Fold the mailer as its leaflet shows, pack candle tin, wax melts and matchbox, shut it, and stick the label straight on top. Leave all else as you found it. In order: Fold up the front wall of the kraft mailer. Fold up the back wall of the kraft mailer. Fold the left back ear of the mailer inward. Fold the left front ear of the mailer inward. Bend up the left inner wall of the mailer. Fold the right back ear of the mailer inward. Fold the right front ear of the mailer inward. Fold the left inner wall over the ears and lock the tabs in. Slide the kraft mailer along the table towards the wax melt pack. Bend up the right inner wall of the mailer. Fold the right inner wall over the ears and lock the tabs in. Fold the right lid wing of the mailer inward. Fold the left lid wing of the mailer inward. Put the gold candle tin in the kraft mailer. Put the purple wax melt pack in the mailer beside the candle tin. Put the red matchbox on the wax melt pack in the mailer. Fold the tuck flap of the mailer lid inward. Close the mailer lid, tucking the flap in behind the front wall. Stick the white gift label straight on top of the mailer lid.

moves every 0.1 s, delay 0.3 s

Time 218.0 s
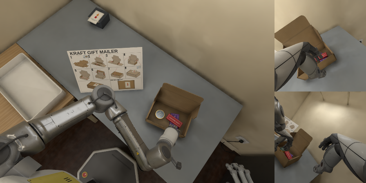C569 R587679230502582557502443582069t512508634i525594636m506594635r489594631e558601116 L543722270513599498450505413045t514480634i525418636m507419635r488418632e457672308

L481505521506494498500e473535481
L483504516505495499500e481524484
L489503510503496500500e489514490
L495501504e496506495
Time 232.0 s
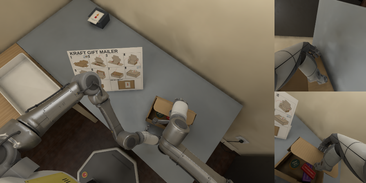C569 R544703301504599509542490590049t513517634i524581634m506583634r489581631e582648200 L524748282534570562412500548079t511497633i524401635m507401635r489401631e442665324

R495512490506500497500t501514498
R493514487512500494500t501514498
R493516487517500492500t501514498
R493517488518500491500t501514498e490538473
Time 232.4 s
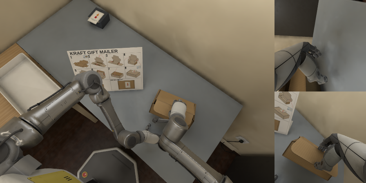C569 R545711302502600505542495590048t513519634i525582635m506585635r489581631e580653201 L525749284534571562412500548079t511497633i524401635m507401635r489401631e442665324

R493518488518500492500t501513498e488536473 L497499501
R493518488517500492500t500511498e487534474 L481497503e490496508
R493518489516500492500t500510498e485532476 L463494506t501496500i500503500m500502500r500501500e479493516
R493518491515500493500t500506498e485529480 L451489511t501495500i500505500m500505500r500505500e468490521
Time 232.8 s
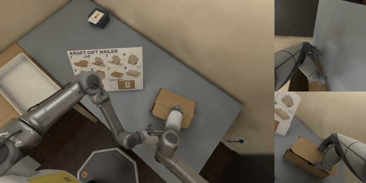C569 R542717297513596526541471587045t514522634i524579634m506587636r489581631e578666191 L525748283534571562412500548079t511497633i524401635m507401635r489401631e442665324

R494517493514500493500t500507499i500495500m500494500r500497500 L449484517t500493501i500504501m500502500e461486524
R496516494513499494500t499506499m500494499 L448480523t500498500m500501500r500501500e457478526
R497514495510499495500t499504500 L451478525t500498500i500502500m500501500r500501500e456474524
R498508495501500499500t498497501i500501500m500499500r500501500 L468485518t500501500i500501500m500502500
